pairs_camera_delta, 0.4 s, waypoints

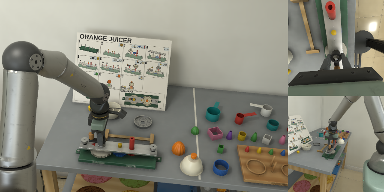R -170 170 1285, -4 81 59, -9 58 -81, 33. Base. Camera 990, 5 -81 -59

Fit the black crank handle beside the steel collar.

position x=-1 y=+8 z=+6 rotation rx=+0.1 ry=-0.1 rz=+0.2 grip=-10 | base forward=+0 left=+0 turn_left=+0.0
